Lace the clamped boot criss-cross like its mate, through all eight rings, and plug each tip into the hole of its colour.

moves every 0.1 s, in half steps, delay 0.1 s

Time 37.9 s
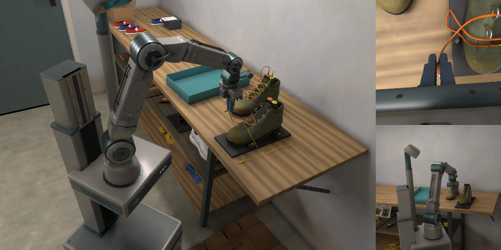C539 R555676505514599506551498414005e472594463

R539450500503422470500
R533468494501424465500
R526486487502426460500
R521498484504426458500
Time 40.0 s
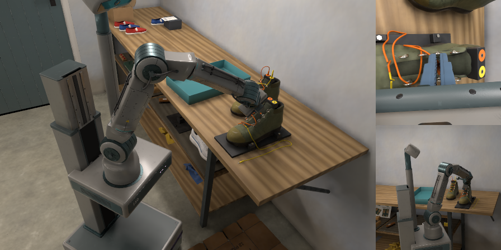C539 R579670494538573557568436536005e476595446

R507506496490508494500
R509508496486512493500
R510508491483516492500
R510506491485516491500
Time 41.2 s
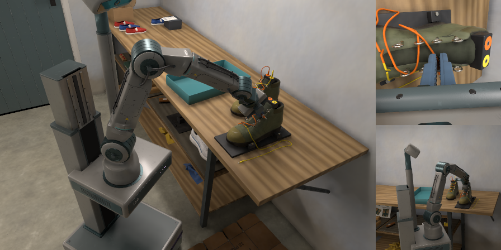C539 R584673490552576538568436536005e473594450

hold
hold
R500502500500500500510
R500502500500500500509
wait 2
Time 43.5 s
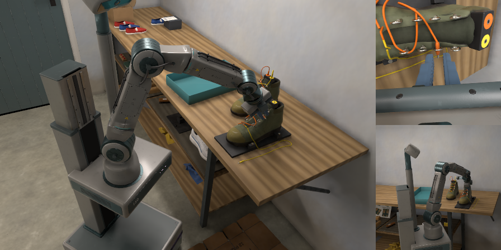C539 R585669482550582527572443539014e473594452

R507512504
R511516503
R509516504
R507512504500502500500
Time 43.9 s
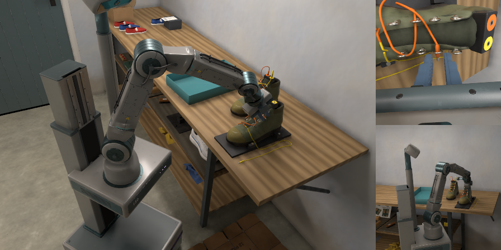C539 R587672483550582527572443539017e475594452

R502506501
R500502500500500500483
hold
hold
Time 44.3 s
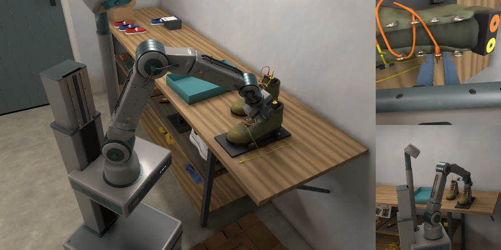C539 R587673484550582527572443538006e476595452

R500500500
hold
R504500493
R510500483499500502500
R521500462493500512500
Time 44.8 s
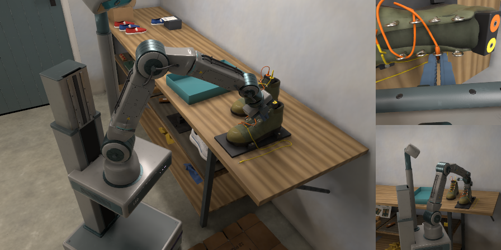C539 R588673483550582527572443539006e477595452

R529504443486500526500
R537526425479500540500
R537552416473500550500
R534580415473500550500
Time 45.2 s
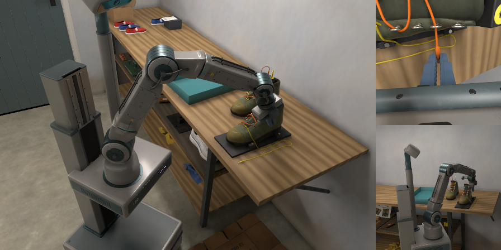C539 R593675473536591519581459543006e487600451

R527596421476500545500e611590505
R522598431482500534500
R517590446487500524500
R513572462
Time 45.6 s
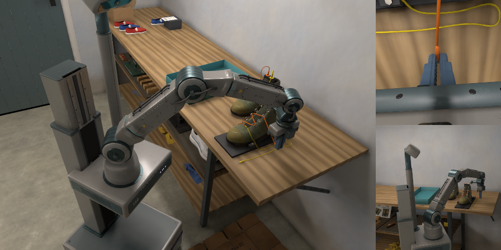C539 R599693457505600503588494547005e509617452

R511554477497500503500
R504532491
R501518498500500500512
hold
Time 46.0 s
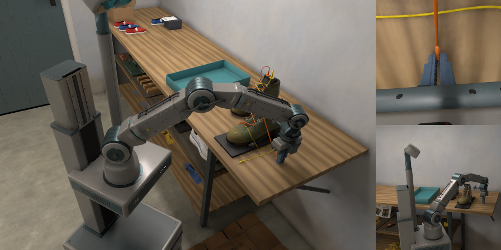C539 R601705451500600500588500547005e516625451

R500502498
hold
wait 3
R497502505500502500500
R493500514500504500500
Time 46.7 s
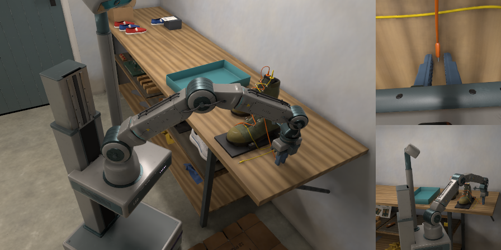C539 R601705451500600500588500547017e516625450

R485500529500506500500
R481498540500508500500
R485500537
R491502523500504500500
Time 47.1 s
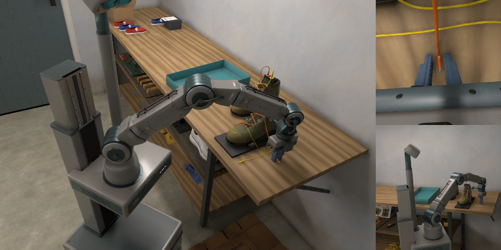C539 R598705457500600500590500543017e514623453

R496502509
hold
hold
R500502502502500500483
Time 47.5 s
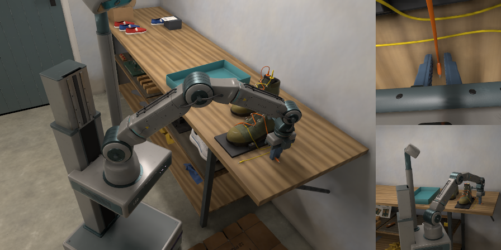C539 R598705459500600499591501542018e513622454

hold
hold
R500502498
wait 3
R499488502500510500500
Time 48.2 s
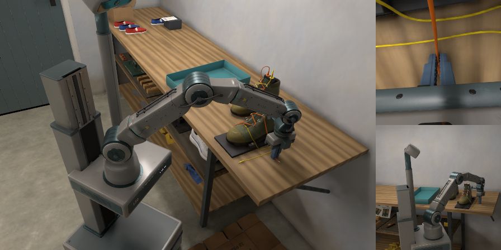C539 R598705459500600500591500542005e513622454

R495470505500522500500
R493442512502538500500
R489426515504554499500
R487420516508566498500
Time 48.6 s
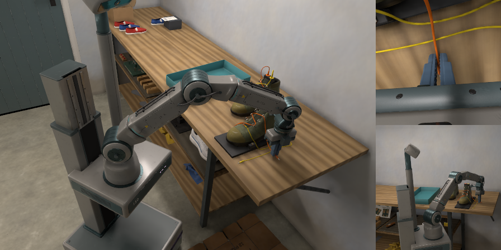C539 R597700460500600500596500528005e511619455

R485424516512572497500
R483426515516576496500e460464512
R484428517515578494500
R485428516515578494500
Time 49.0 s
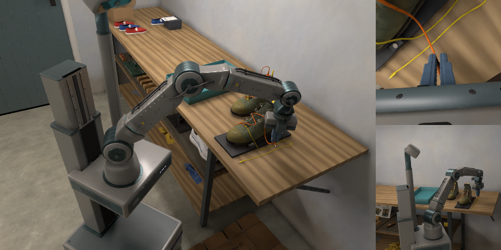C539 R594682464506599508596496472005e501610458

R485430514515578494500
R485430514517578494500
R484434517517578494500
R487444514519576493500
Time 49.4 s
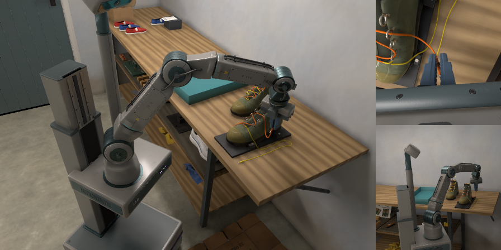C539 R591669467516598512571497430005e494605459

R489458515523576492500
R492476518529574491500
R493490520534572487500
R494500518535570485500
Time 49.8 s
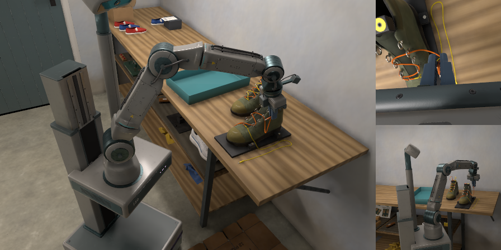C539 R589660470531593517519511402005e481597460

R496502517535570485500
R497504519535570485500
R497506519535570485500
R495504520535570483500
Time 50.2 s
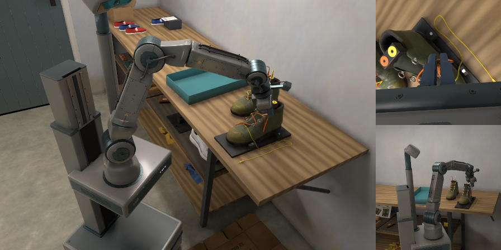C539 R588660474548585519478533408005e473594460

R495504520535572485500
R497504519535570485500e468494527
R497506521533566485500e474498537
R498508525526552487500e482502544
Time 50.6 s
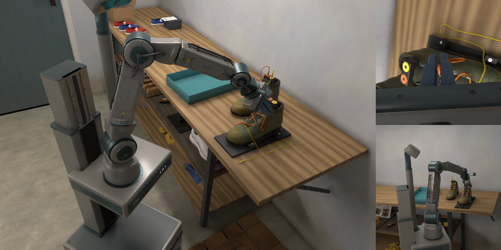C539 R587661478566575510444557439005e465592463

R500508531518536491500e491506546
R503508536511518495500
R503510536504508499500
R503510530
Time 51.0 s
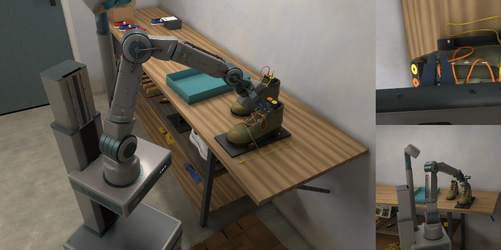C539 R587663484572569502436568465005e462593472

R502506524
R501502512
hold
hold
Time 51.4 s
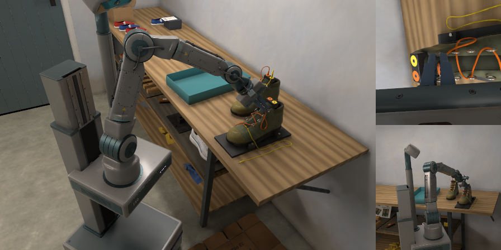C539 R587664489572569501435568466005e463594476

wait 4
R500500498
hold
hold
R500500500
hold
R500502502502498501500
R501502504505494503500
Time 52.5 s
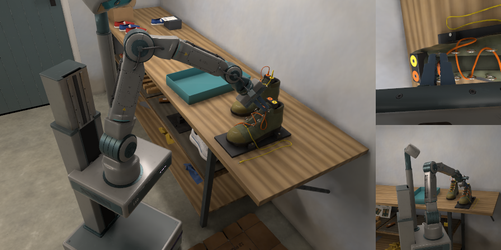C539 R587664489572569501435568465005e463594476

R501502506509490504500
R501504510514486507500
R500506515515484509500
R498504515514484507500
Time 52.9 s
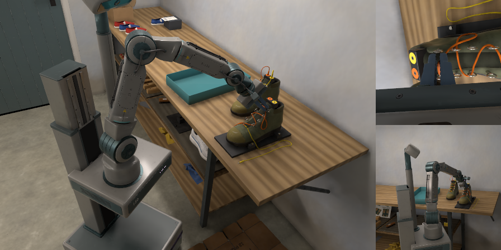C539 R588665491569572512435568466005e465593470

R496504516514486505500
R495504514511490503500
R497504513507494504500
R497502511
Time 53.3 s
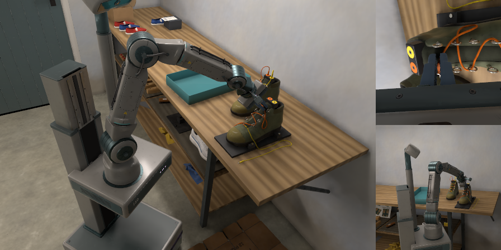C539 R587666494565572523436568466005e468593465

R497502505
hold
hold
hold
R500500500500500500510
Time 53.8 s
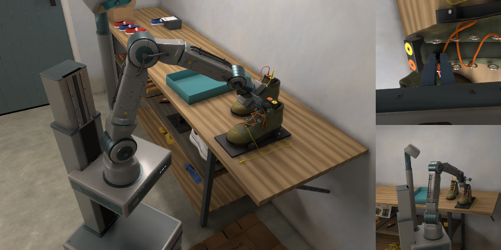C539 R586667495564573524435568466005e468593465

R500500500500500500509
hold
hold
R496496499
R488488495
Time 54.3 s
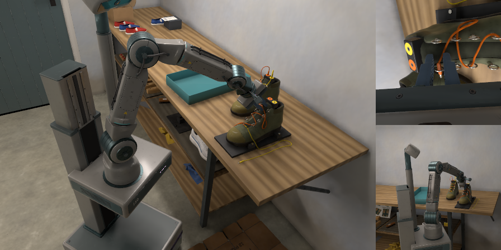C539 R586667495564573524435568466014e468593465

R482482501499498504500
R477482516500494515500
R478490528499492521500
R485498531499492521500
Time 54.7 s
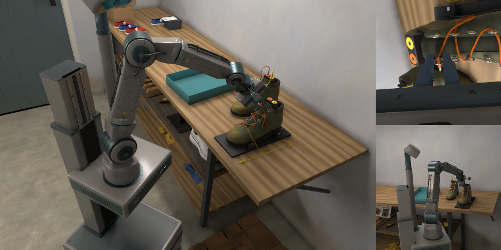C539 R583664496560576525433565464014e466592464

R491500523500494516500
hold
R499500502
hold
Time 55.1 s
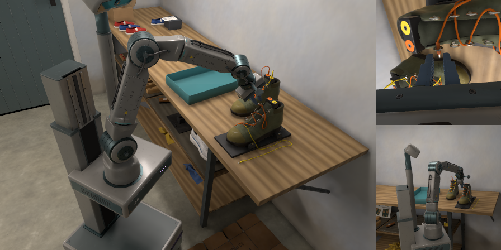C539 R581664500550582527428557461014e468593466

hold
R502502500500500500503
R504506501
R507514502
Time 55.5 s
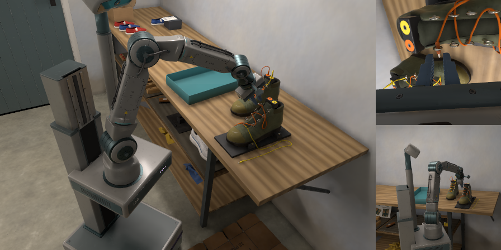C539 R581664500550582527428557462018e468593466

R509518504
R507516504
R505510505
R502506501
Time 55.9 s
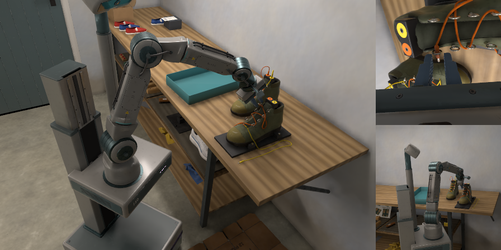C539 R583667501550582527428557461017e470594467

R500502500500500500483
R500500500
hold
hold
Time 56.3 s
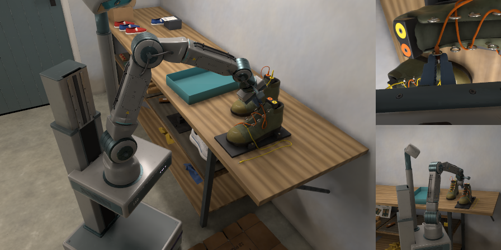C539 R583667501550582527428557461006e471594468

hold
R496500507
R490500517498498500500
R473500534492494508500
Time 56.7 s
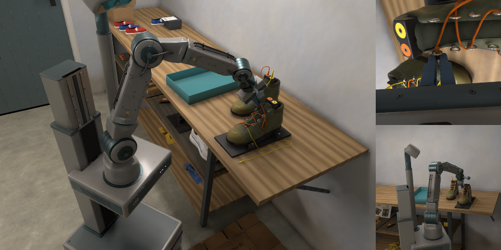C539 R583667502550582527428557461005e471594468

R456500546482486519500
R428500557474478527500
R404500559469470531500
R384498554472468528500
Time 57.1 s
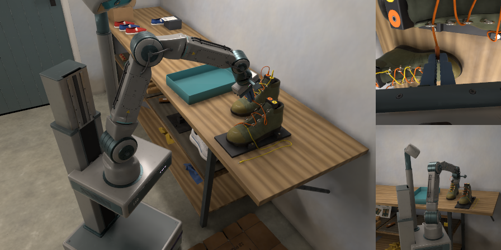C539 R574668511539590522426544449005e470595471

R374496550479468524500
R370496547483468521500
R369498545485468520500
R369500545485470520500
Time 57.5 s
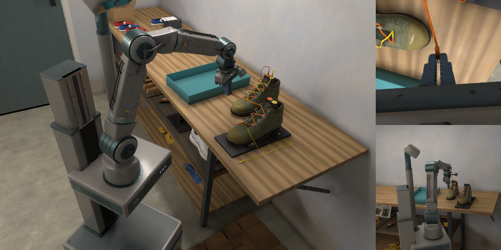C539 R549667521519597512435522428005e463593472

R371498545485470520500
R379498543486474518500
R395498541487478514500
R418498533492486508500
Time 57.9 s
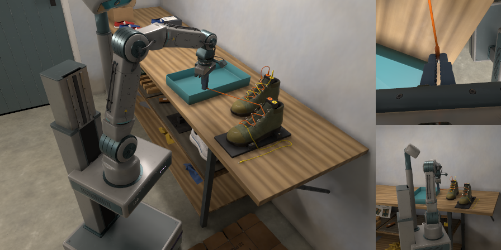C539 R523667530504600504449505414005e457591470

R440500525497494505500
R459500519
R472500513
R485500508
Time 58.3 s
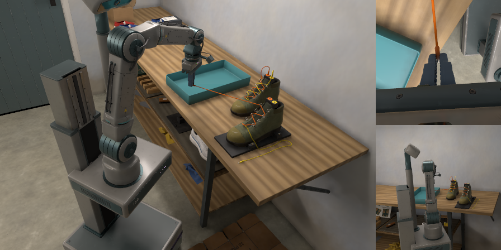C539 R510667536500600500455500411005e454591470

hold
hold
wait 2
R497500503
R491500504
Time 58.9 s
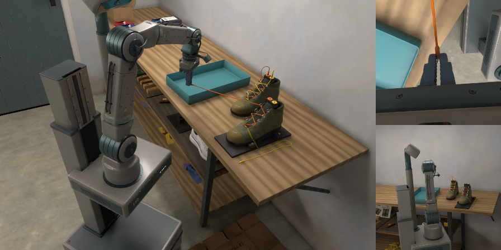C539 R508667537500600500454500411005e453591470

R485498508
R485498506
hold
hold
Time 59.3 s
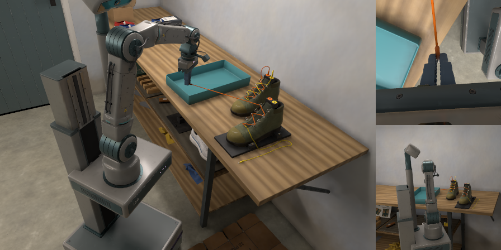C539 R506666538501600500454500411005e453591469

R495500503500498502500
hold
R495500503
R496502501500498500500
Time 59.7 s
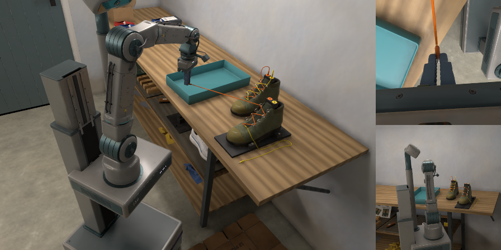C539 R506667538500600500455500411005e453591470

R508510490500490500500
R522522474500478500500
R545540451500460502500
R567556431500446500500
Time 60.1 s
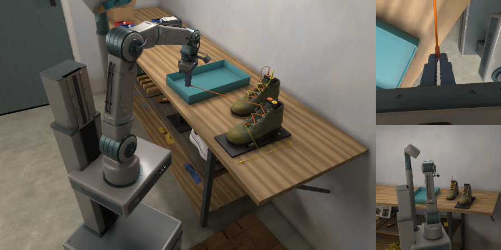C539 R508669536500600500462500408005e453591469

R579564420500440500500e521504503
R580566416500438498500e527506508
R576566419500436498500
R574566419500438498500
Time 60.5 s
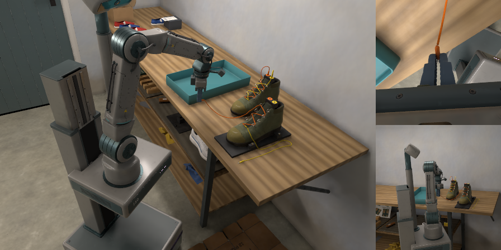C539 R522681521500600500501500400005e458591470

R562562427500444500500
R543560435500454500500
R516556449500468498500
R490552461500482498500
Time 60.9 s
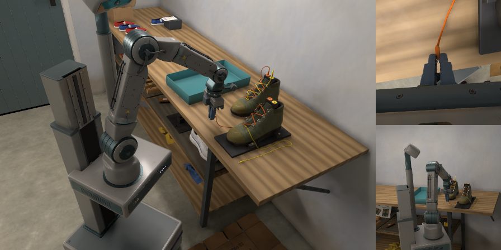C539 R535694506499600500539500408005e466594471

R477542475500492498500
R477534483
R485524491
R493514498500500500512
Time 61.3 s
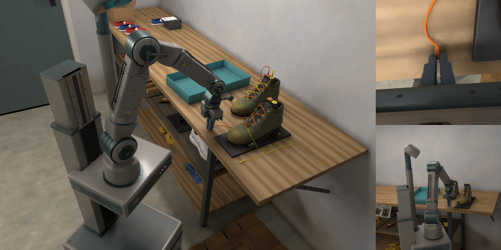C539 R532704499500600500547500412005e467594470

R500506500
hold
hold
hold
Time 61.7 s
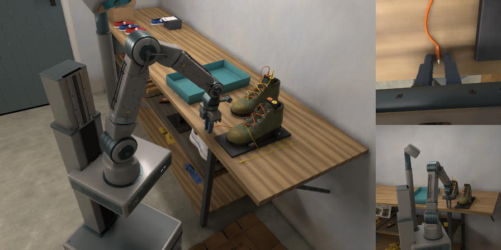C539 R531705499500600500547500412017e467594470

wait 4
R502502500496500509500
R504500501489500521500
R507498502481498538500
R507496504473496550500
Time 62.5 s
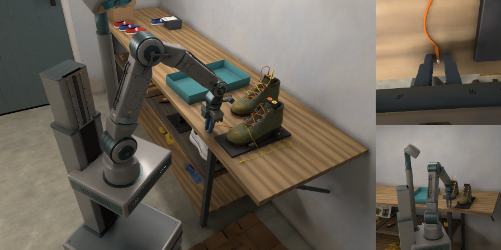C539 R532705499486599492548500412017e474597474

R509494504468496560500e597572573
R509492504466496562500
R507494504469496557500
R505496503473498548500
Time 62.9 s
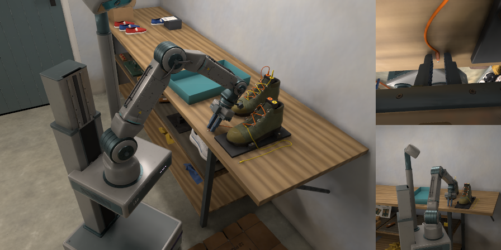C539 R534703500449581470550500413017e493613488

R502502501483498531500
R500506500
hold
R500506498500500500483
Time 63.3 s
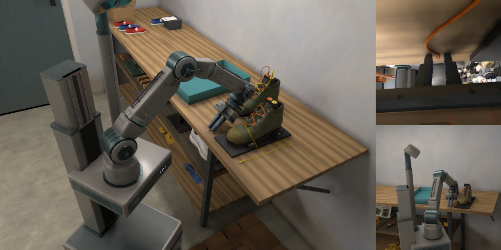C539 R534703500439571464551500414017e499620491

hold
R498506500
hold
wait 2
R495492505505502495500
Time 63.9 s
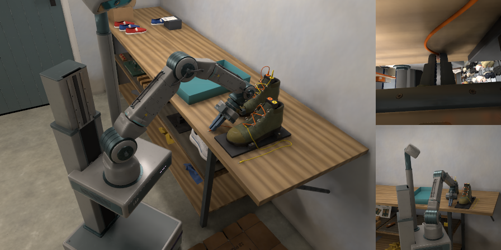C539 R535703500439570463551499414006e499620491

R497474505507504488500
R503442505513504478500
R516420506519504468500
R537412517523504459500
